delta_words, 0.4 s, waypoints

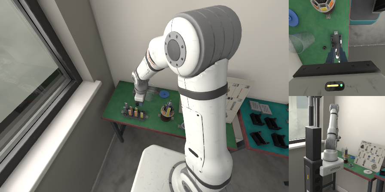R -16 616 413, 0 100 0, -22 0 -98, 16. Base. Camera 1547, 0 80 60, 100 0 0

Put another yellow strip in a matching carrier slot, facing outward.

R left 110 down 53 away 54 cw 1 B500500500
